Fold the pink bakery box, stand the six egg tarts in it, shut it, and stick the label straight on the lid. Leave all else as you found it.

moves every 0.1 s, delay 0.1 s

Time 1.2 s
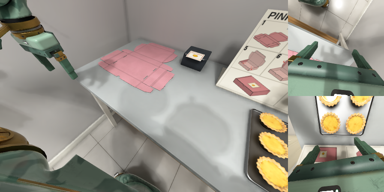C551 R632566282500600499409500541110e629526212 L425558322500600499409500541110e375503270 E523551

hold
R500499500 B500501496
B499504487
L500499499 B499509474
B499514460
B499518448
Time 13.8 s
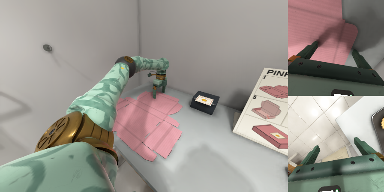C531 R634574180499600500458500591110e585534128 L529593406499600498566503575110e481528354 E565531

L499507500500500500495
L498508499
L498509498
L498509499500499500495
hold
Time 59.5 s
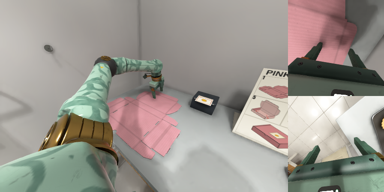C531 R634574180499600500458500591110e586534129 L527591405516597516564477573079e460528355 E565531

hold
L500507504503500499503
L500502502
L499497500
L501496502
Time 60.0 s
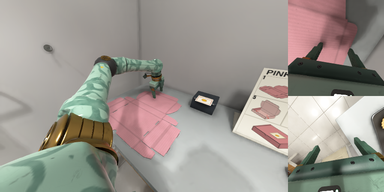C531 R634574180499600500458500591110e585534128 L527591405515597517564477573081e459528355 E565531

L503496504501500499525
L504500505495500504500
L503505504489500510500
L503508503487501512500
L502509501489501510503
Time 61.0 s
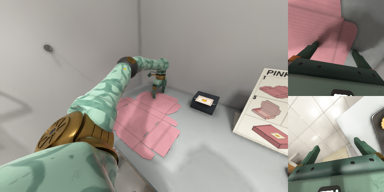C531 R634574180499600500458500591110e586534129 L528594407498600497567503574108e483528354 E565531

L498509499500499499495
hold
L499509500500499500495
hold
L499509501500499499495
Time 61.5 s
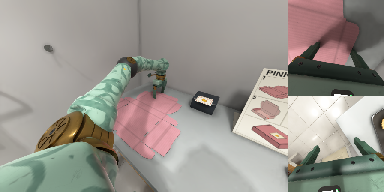C531 R634574180499600500458500591110e586535129 L528594407497600497567504574098e483528355 E565531

hold
L499509500501500499495
hold
hold
L499509500500500499500
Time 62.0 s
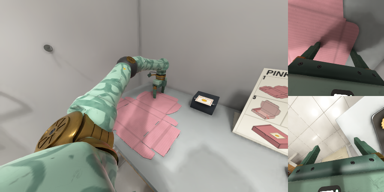C531 R634574180499600500458500591110e586534129 L528594407498600497567503574096e483528354 E565531

L499509501500500499505
hold
hold
L498509500501500499505
hold
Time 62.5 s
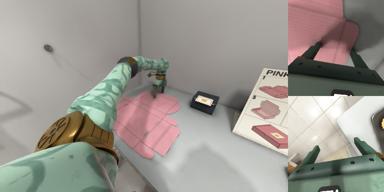C531 R634574180499600500458500591110e586534129 L528594407498600497567504575094e483528354 E565531

hold
hold
hold
hold
hold
hold
hold
L498509500
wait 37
L496509501502499498504
L494508501504499496500
L493506501509499492500
L492504500513499489500
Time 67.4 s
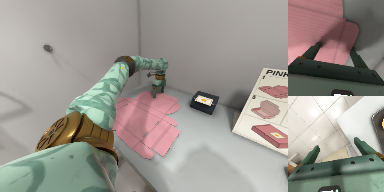C531 R634574180499600500458500591110e585534129 L528593407500600500566500575094e480527355 E565531

L492504500515500486504
L494504500515500486504
L496506501511501491504
L497509502505501496504
L499510503502501498504
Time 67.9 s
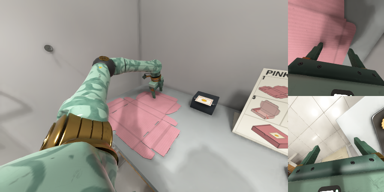C531 R634574180499600500458500591110e586535129 L526591405517597519563474573078e458528355 E565531

L499510504502501499504
L500510505502500500523
L502510507497500504500
L502513506491500509511
L502515506488500511500
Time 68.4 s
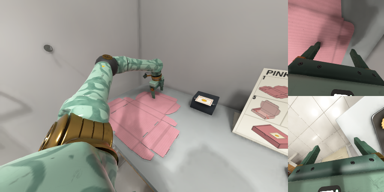C531 R634574180499600500458500591110e586534129 L527591406513598514564481574098e461527355 E565531

L502515504489500511495
L500512502494500506500
L499509501500500500495
L498506501505500496500
L498504501507500494500
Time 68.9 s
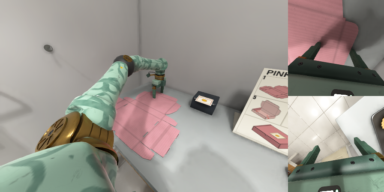C531 R634574180499600500458500591110e586534129 L527593406500600499566501575091e479527355 E565531

L499503502509500492495
L498502501511500491500
L498502501512500489495
L497502500512500489500
L496502500512500489495
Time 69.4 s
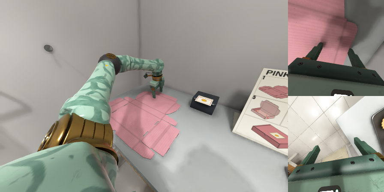C531 R634574180499600500458500591110e586534129 L526591406513598514565481574080e464525355 E565531

L496503499512500490500
L496503498512500490495
L495504497511500490500
L496505496510500490495
L495506495509501492500
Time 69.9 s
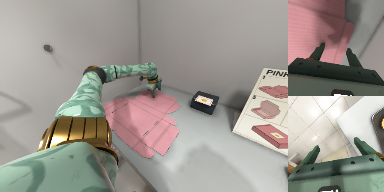C531 R634574180499600500458500591110e586534129 L524589404528590533559457568063e446538354 E565531

L496507495508501493495
L496508495507500493500
L497508496506500494495
L496509495504500496500
L497508496502500498495
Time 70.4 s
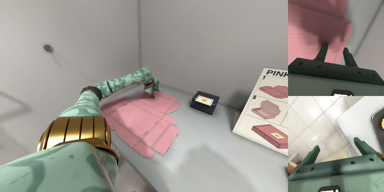C531 R634574180499600500458500591110e586534129 L523589402539581544553441561048e438560350 E565531

L497509496
L498509496498500501495
L497511496496500503500
L498511496492500506495
L498513496487501511500
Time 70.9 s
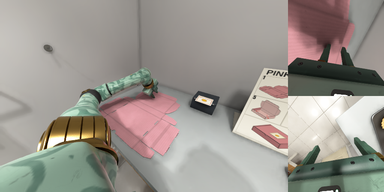C531 R634574180499600500458500591110e586534129 L521590401538582543554443562028e437563349 E565531

L498513497480501517495
L498513496476500521500e543413515
L499509498482499516500
L501507498492500507497
hold
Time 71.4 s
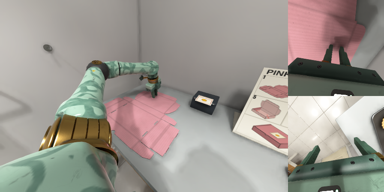C531 R634574180499600500458500591110e585534129 L520592400513598515564480574018e450532354 E565531

hold
L502491502499500501515
L504479506497500503540
L507479512493500506540
L510487516489499510540
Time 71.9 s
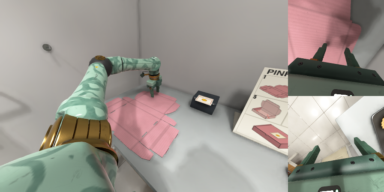C531 R634573180499600500458500591110e585534128 L521587401510599512565485575070e455528354 E565531

L514494518487500511538
L512497511491500507500
L505499504
hold
hold
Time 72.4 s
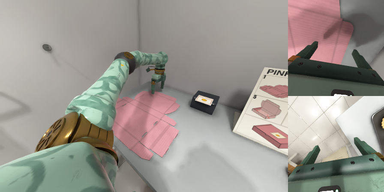C531 R634573180499600500458500591110e585534128 L526585407497600497565504576110e481524353 E565531

hold
hold
L497511499e492509504
L495522498501500499500e486514507
L495522499
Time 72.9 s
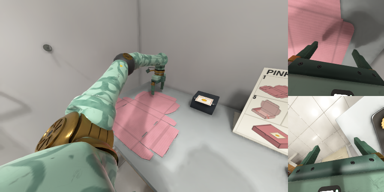C531 R634573180499600500458500591110e585534128 L525588407498600497565504576110e480525354 E565531

L498513500
L500507500
L500506499
L499505499
L499507500500500500495
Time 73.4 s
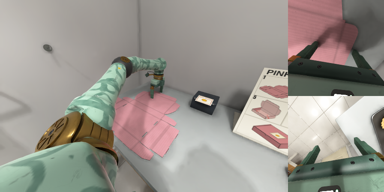C531 R634573180499600500458500591110e586534128 L525593407498600498565503576109e477528355 E565531

L499508499
L499509500500499499495
L499509499
L499509500500499499495
hold
L499509500500499499495
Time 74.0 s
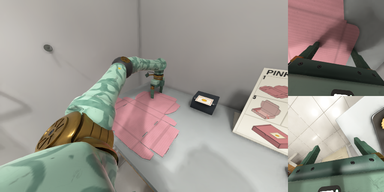C531 R634574180499600500458500591110e586534129 L524594407498600497566504575102e477528355 E565531

hold
hold
hold
L499509500500500499505
hold
hold
hold
L498509500500500499505
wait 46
L498508499502500498500
L498507499505500496500
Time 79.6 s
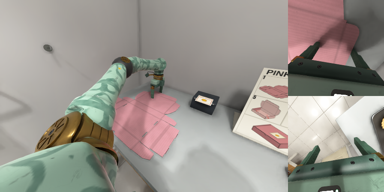C531 R634574180499600500458500591110e586534129 L524593407498600497565503576100e477528355 E565531

L497505500508499493505
L497503500511499490500
L496502500513499488505
L496502499514499488505
L498504500510500491505
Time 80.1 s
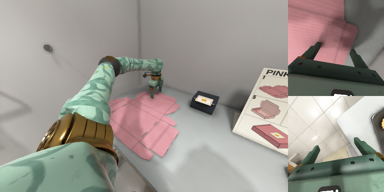C531 R634574180499600500458500591110e586534129 L524591406511599512564484575093e464528356 E565531

L499507501504500496505
L500508502502500498505
L500508503502500498505
L500508503502500498505
L500507503501500499510
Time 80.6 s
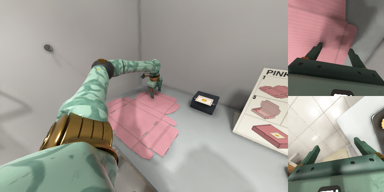C531 R634573180499600500458500591110e586534129 L524591405515597517563477574080e456531355 E565531

L500502502502500499506
L499497500
L500496501
L502497504500500500521
L503501505495500504500
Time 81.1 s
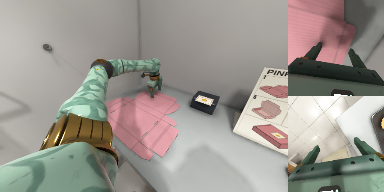C531 R634573180499600500458500591110e586534128 L524589405515597518563476574087e455531355 E565531

L503505504489500509507
L503508502487500511500
L503509501488501510500
L502509500492500506500
L500508499496500503500
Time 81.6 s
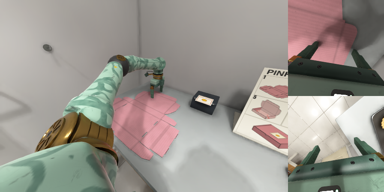C531 R634573180499600500458500591110e585534128 L525593407500600500566500576107e473527355 E565531

L499506499
L499507500500500500495
L498508499
L498509499501500500495
L498509500501500500495
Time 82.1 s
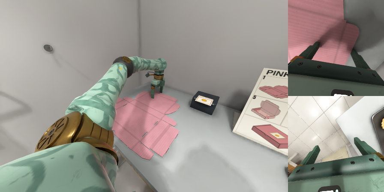C531 R634574180499600500458500591110e586534129 L525594407498600497566503575101e478528355 E565531

L499509500
L499509500500500499495
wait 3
L498509500500500499505
hold
hold
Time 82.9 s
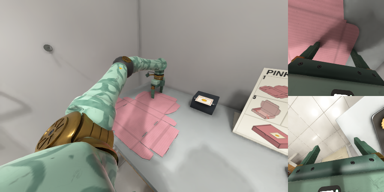C531 R634574180499600500458500591110e586534129 L525593407498600497566504575099e478528355 E565531

L498509500500500499505
hold
hold
L498509499501500499505
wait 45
L497508500502499498504
L496507500504499496500
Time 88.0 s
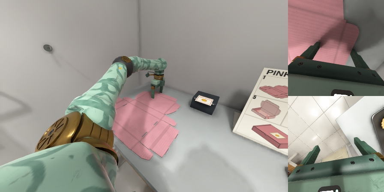C531 R634574180499600500458500591110e586534129 L525593406498600497566503575098e478528355 E565531

L495505500509499493500
L494503499512500490500
L493503498514500487504
L495503498515500487504
L497505500510500491493
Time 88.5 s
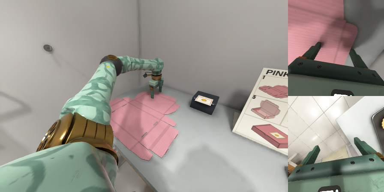C531 R634574180499600500458500591110e585534129 L524591406509599511565486575090e462528356 E565531

hold
L499509503502500498494
hold
hold
L499502502502500499503
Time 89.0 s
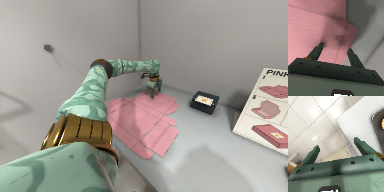C531 R634574180499600500458500591110e586534129 L523591405516597518563476574077e455531355 E565531

L499497501
L501495502
L503496504501501499527
L504500505495501505500
L503506505488500510500
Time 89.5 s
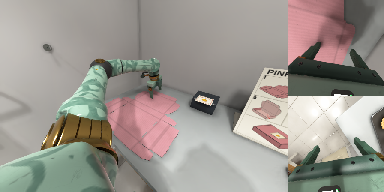C531 R634573180499600500458500591110e586534128 L524589405517597519563475573106e455530355 E565531

L504508503486500512500
L503509501488500510500
L502509499492500506500
L500508499496500503500
L499506500
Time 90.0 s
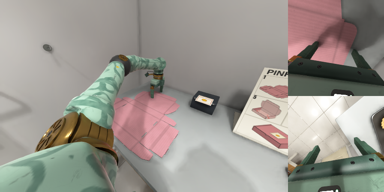C531 R634573180499600500458500591110e585534128 L525593406500600499565501576107e476527355 E565531

L499507500500500500495
L499508499
L498509499
L498509499501499500495
hold
